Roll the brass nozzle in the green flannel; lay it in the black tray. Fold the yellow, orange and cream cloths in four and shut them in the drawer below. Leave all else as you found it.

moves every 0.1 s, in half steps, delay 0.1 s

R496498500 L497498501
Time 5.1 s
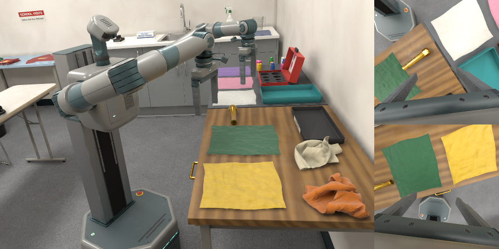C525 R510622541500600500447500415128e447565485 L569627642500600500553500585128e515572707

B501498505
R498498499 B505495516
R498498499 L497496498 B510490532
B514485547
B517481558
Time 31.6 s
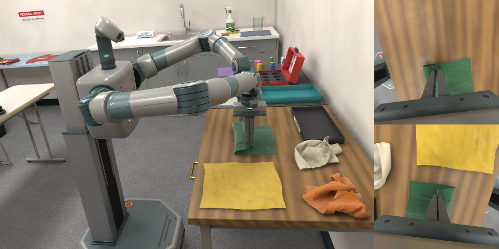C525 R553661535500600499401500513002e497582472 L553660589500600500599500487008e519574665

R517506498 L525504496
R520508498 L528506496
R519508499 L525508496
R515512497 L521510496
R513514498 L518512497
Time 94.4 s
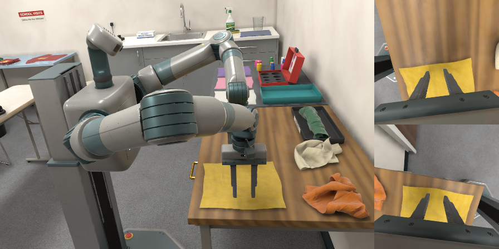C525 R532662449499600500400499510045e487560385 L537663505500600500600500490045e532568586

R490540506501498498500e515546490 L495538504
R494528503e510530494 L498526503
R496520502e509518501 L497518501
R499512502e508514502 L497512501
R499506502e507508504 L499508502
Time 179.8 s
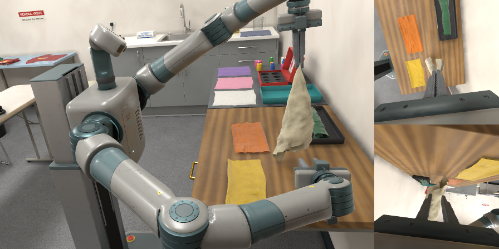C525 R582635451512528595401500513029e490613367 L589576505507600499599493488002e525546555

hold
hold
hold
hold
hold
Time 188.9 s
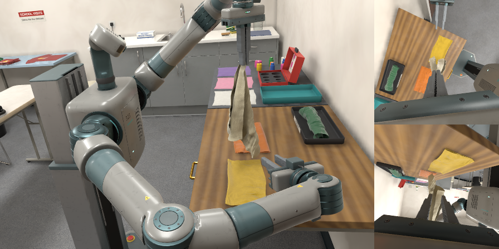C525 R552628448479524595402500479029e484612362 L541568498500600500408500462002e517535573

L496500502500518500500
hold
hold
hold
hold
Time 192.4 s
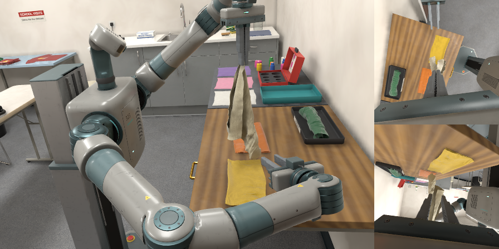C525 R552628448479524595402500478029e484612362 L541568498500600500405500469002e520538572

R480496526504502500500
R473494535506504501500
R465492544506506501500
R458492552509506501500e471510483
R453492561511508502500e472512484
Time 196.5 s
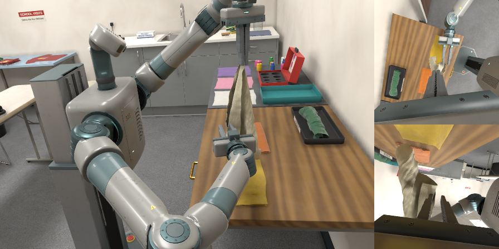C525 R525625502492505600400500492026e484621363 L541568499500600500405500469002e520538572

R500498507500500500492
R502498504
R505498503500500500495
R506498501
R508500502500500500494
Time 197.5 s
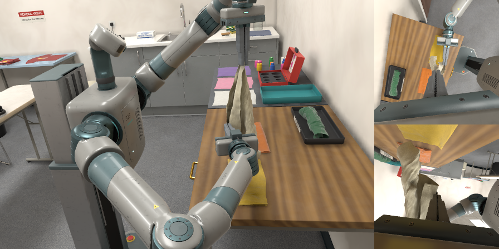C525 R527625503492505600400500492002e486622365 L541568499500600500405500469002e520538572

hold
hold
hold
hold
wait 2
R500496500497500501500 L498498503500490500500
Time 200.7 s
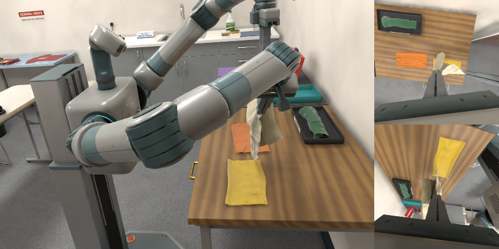C525 R551596468499576564400496503002e485559375 L561571507500600500519500402002e515533573

R523482493472504500500 L518512520500458500500e501502503
R523482493472504500500 L518514520500458500500e504504505
R523482493469504501500 L520514521500458500500
R526482492469502501500 L519516523501458498500
R524482491469502501500 L519518523499458497500
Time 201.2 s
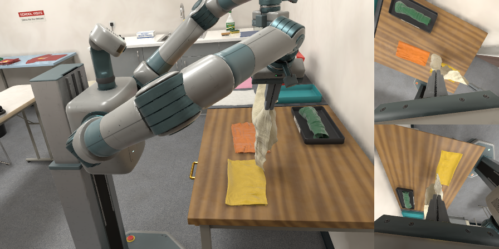C525 R556593466500587549400496506002e488551384 L565574511500600500546500411002e515532575

R524482491470504499500 L519518523498458499500
R521482492472504500500e519462567 L517518522500458500500
R521484492472504500500 L517518522500458500500e503504502
R518484492472504500500 L517518522500458500500
R518484492472504500500 L516516521500460500500
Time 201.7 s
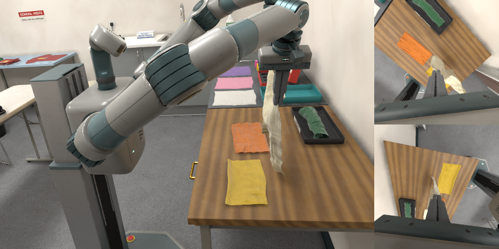C525 R561589464500596528400497509002e492542398 L570579516500600500573500431002e516534578

R517484491475502499500 L514516520500460500500
R517486491477502500500 L512516519501460498500
R514488492481502501500 L512514516501462498500e502502501
R512490495481502501500 L510512515500464500500
R507490495484502500500 L507510511500464500500
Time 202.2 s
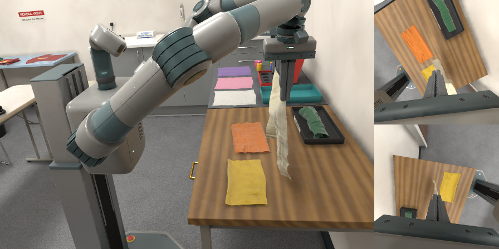C525 R566586462500600509401499511002e496536412 L574583520500600501592500460002e515534580

R507490495487502499500 L506508510500466500500
R505492496491502499500 L503506506500466500500
L501502505500470500500
R500498500497500501500 L499500502500480500500
R498498499
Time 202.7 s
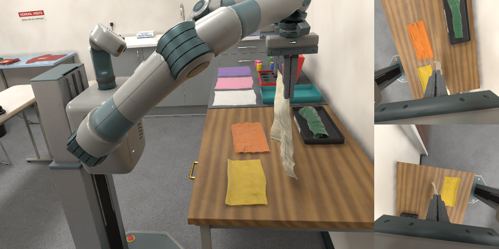C525 R568585461500600501401500513002e497535417 L576585522500600500599500485002e515534580

hold
hold
hold
hold
hold
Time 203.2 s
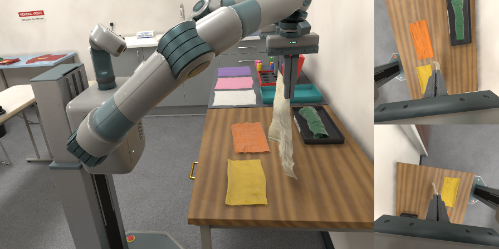C525 R568585461500600500401500512002e497535417 L576585522500600500599500487002e515534580

R496498500 L497498498
hold
hold
hold
hold
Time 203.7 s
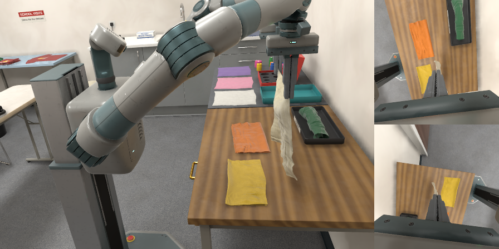C525 R568585461500600500401500512002e497535417 L576585522500600500599500487002e515534580

hold
hold
hold
hold
hold
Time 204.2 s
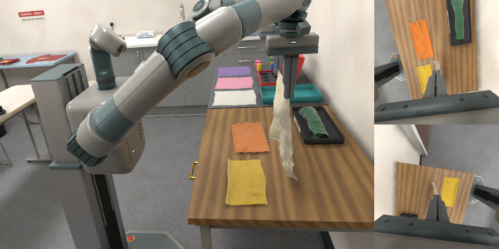C525 R568585461500600500401500512002e497535417 L576585522500600500599500487002e515534580

hold
R498504499 L499504502
R498510496 L499510502
R498520496 L500522504
R499528495 L500532504
R500536496 L501540505
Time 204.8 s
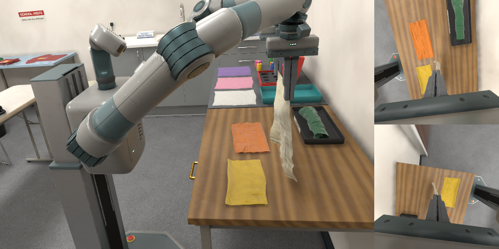C525 R568587460500600500401500512002e497536415 L576588522500600501599500487002e516535582

R502542497 L501544505
R502542497 L504544505
R502540497 L503544502
R507538495 L509542501e514518499
R515536497 L515538497
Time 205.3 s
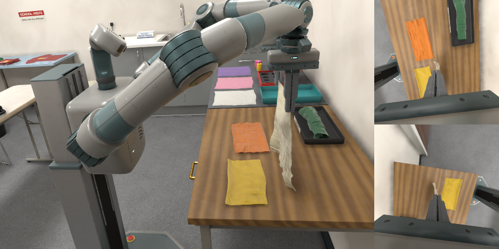C525 R569596460500600500401500512002e498539412 L577597523500600501599501487002e519538585

R525536496 L525536496
R535534495e526526520 L535536495
R542536495 L544536496
R548534493 L548536493
R548534493 L546536492
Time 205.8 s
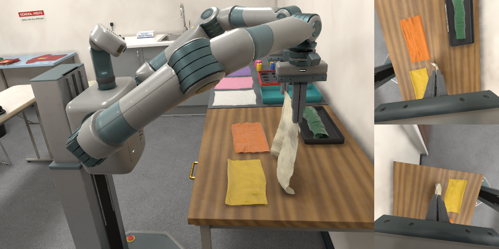C525 R577605458499600500401499512002e504546415 L585607522499600500599501487002e524545580

R545536494 L543536493499498497500
R543536493499500497500 L541536494e524532467
R541536494 L541538494e522534466
R541538494499500497500 L541540494499500497500e523536465
R542540492500500496500 L543544493500500496500
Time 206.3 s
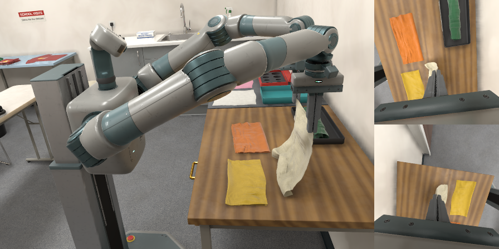C525 R587614457500600500401500512002e511553420 L595615521500600500599500488002e529552574

R543544493499500495500 L545544494
R545542494 L545544494499500495500
R545542494499500495500 L543542493499500495500
R542540495499500495500 L542542495499500495500
R538538494500500493500 L540540495499500495500
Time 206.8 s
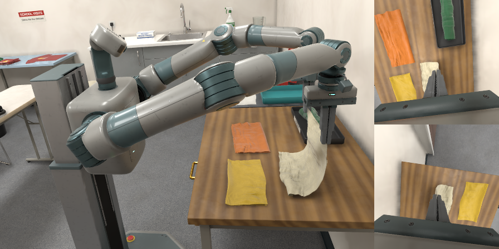C525 R598624456503600500401503512002e516562425 L606626519503600500599497488002e534561568

R535536495 L535536495500500493500
R531530495499500495500 L529530494
R525526496 L525524496500500496500
R516516496 L517518498
R510512499499502497500 L510512499499500497500
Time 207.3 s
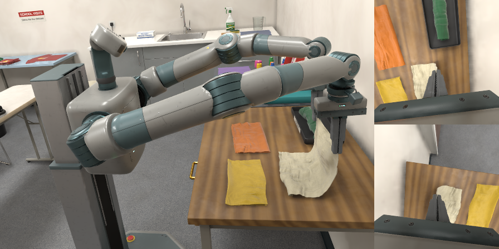C525 R605631455506600499401506512002e520567429 L613633519506600499599494488002e536567564

L503506499
hold
R496498500501500498500 L497498501501500498500
hold
hold
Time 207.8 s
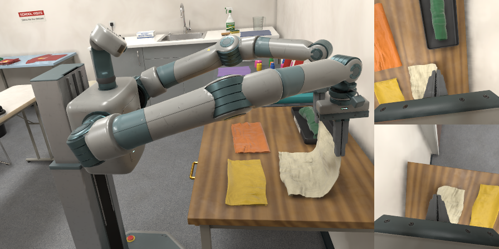C525 R607633455507600499401507513002e520569430 L615635518507600499599493488002e537569563

R497498501
hold
hold
hold
hold
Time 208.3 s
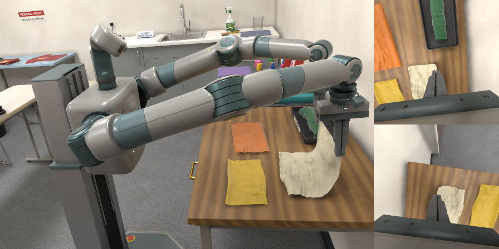C525 R607633455507600499401507513002e520569430 L615635518507600500599493488002e537569563

R491502499499500497500 L492502502e498500499
R484508500 L485508505500500496500e497490517
R475518499500500493500 L475516506498500492500
R467526501499500490500 L467524509497500489500
R460530505499500486500e473472443 L462526510496500486500
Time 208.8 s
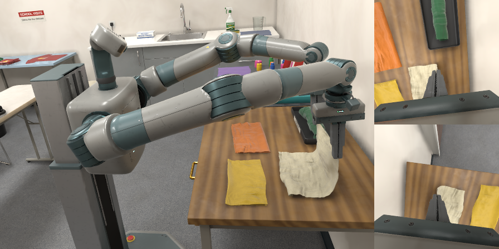C525 R604636455511599498401511513002e517566422 L612638519511599499599489488002e535565571

R458530505499500486500e471474446 L460530509498500487500
R456532504499500486500 L458530508497500485500
R459530504497500485500 L458532508497500485500
R458532505498500483500 L458530505497500482500e491498555
R457530507498500480500 L455532506497500482500
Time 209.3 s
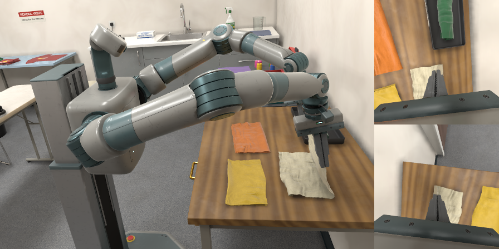C525 R595643456523597497404524512002e510559410 L603645521524597498596476488002e531559584

R455532506498500480500 L454532508497500482500
R455532506498500480500e481494468 L454532508497500482500e492504542
R455534506498500480500e486510464 L455534506497500482500e496516542
R455536506498500483500e493524461 L459534504497502482500e499520537
R457538507498500483500e496532463 L460536505497502482500e502526532
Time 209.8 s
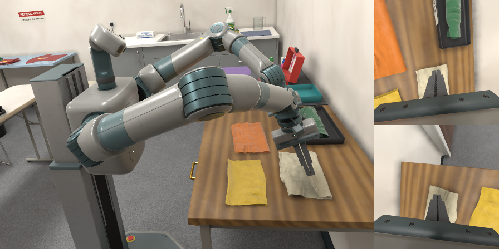C525 R585651457538592495409539512002e505557402 L593653522538592496592462489002e529560595

R457540507498500483500e498528471 L460536505497500482500e505534531
R457542507498500480500 L462538506497500482500e508536526
R455546506498500480500 L463538504498500480500
R457544507497498482500e508540482 L466538503497500482500
R459542506497500485500e511558477 L467534504497500485500
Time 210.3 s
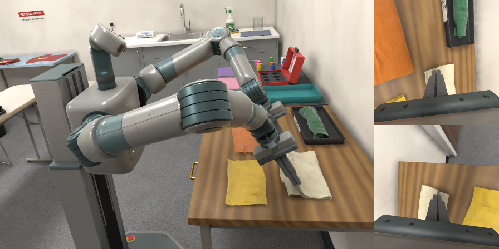C525 R577660458550586494415551511002e505561397 L586661523550586494586449489002e530565600

R467534504498500487500e511554481 L475528504498500487500
R477526503499500490500 L480522502
R486516501 L487514502499500495500
R490508501499500497510 L492508502499500497507
R493502500500500500507 L495502501
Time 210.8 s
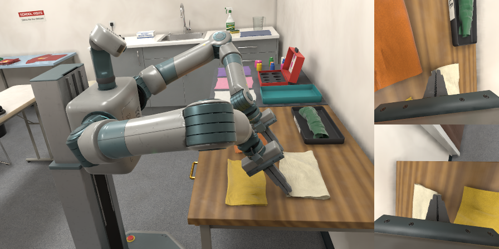C525 R571667459557582493419557510011e507570394 L582667524557582493581443490009e531570602

R495498501500500500505 L496498500500500500507
R496496500 L496494500
R493492500500500500510 L493492500500500500503
R488490500 L487490502
R483488502500500500503 L482488503500500500503
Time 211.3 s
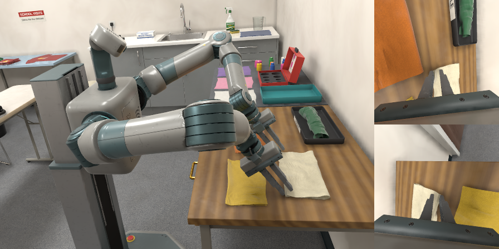C525 R570666459557582493419557510018e506570393 L581666524557582493581443490019e531570602

R477486503 L476486502
R472482504 L472482504
R472478504 L472478504
R475474504 L476474505502500501500
R480468502500500507500 L482468503502500508500
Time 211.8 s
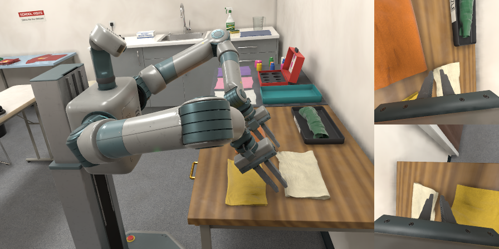C525 R565663459557582493419557510021e504567392 L575662525557582493581443490022e529567604

R486462501503500515503e485462503 L486464501503500515503e485462498
R488462500502500520500 L487462502502500520500
R490464501502500520500 L488466500502500520500
R492478502503500515500 L493476500501500514500
R496488502 L496488500500500507500
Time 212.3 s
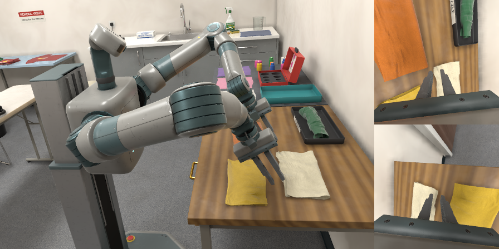C525 R562656460547588494413548511024e501560392 L573656525547588494587453489025e526560604

hold
hold
hold
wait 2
R499494502502506501503 L496490502
R501488503505510503507 L493482505
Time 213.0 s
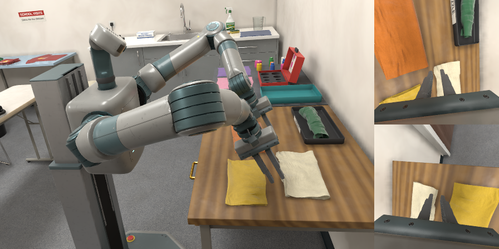C525 R562655460545589495412545511025e501559393 L573655525545589494588455489025e525559604

R506480506509518505500 L488470512
R508476507512524507503 L484462516
R511478509514530508500 L482460519
R511482509516532509500 L481464521
R513490510514534508500e514500520 L477474524500500504500e479486525
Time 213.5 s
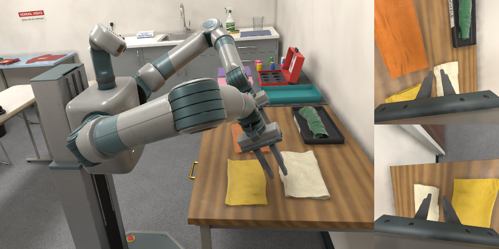C525 R564651461540591495412540527034e501559394 L570649527545589494588454489025e522556608

R515496511512536507500 L474480524498502508500e479492532
R519500516509536508500 L470486527493502512500e477502544
R521502519509538508503 L464488530489502519503
R524502523509538508500 L460490532488504525500
R525502524509540508504 L457490535485504530500
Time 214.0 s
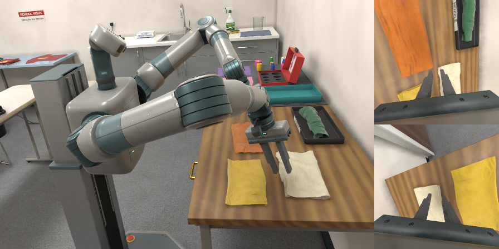C525 R568651464531595493423530556037e506559401 L564644534537592489592462490028e515555620

R528502528508540510500 L455490534484506532500
R530504529508540510500 L455492534483506534500
R530506532508540510500 L457492530483506534500
R533506531509540508500 L458492529483504534500
R533504531509540508500 L463492524485504530500e483534541
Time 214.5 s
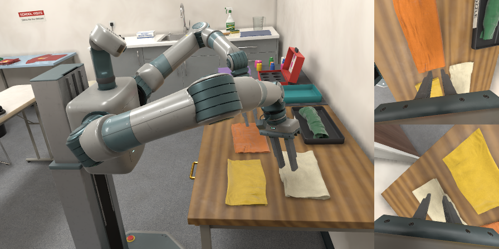C525 R575652471521597491443520580038e513563412 L554643541513596475598484489028e509564634

R532506533509540508503 L467492520486504524503e486528531
R532506533508540507500 L475494515490504517500
R532508533508538507500 L481494509493502512500
R530508532508538507500
R527508530509538508500 L494498499500500504500
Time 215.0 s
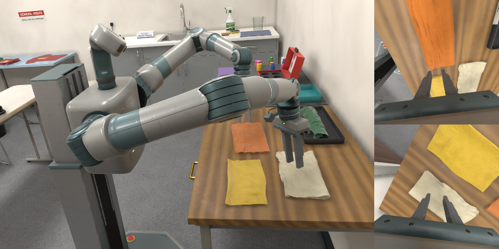C525 R582654478512599492466512593041e518567422 L549642545498594467599498488031e506568639

R525510529510536506500
R523510525509536505503
R519510523508534507500 L498498499
R517510522508534507500
R513510517508532507500
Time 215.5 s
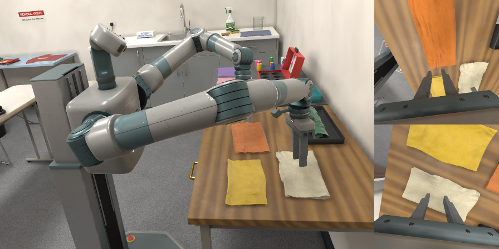C525 R588656485504600496494504600044e522573432 L548642545496594466599500488031e506569639

R509514512507528504500
R505518507505518503500
R503526506
R502534504
R502540504
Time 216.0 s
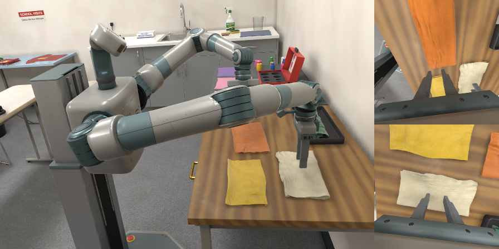C525 R591660488500600500512500599044e524579436 L548642545496594466599500488031e506569639

R501540503
R499536502
R498528499
R498522496e504512509
R498514496
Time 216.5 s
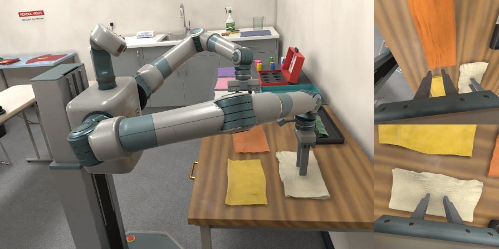C525 R591670489500600500512500599044e525584437 L548642545496594466599500488031e506569639

R497508498
hold
R498504499500502500500
R498504499500502500495
hold
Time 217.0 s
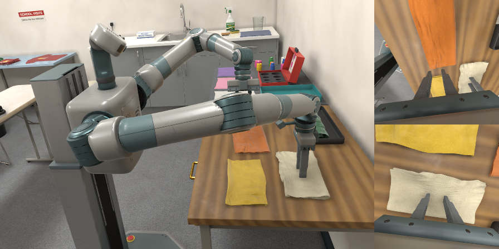C525 R591671489500600500513500599044e525584438 L548642545496594466599500488031e506569639

hold
R497506498
R497506498500500500493
hold
R497506498500500500493
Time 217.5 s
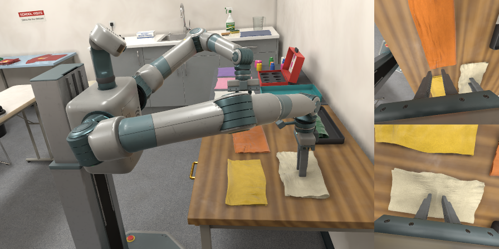C525 R591671489500600500513500599033e525584438 L548642545496594466599500488031e506569639

hold
R497506498500498500492
hold
R497506498500500500493
hold
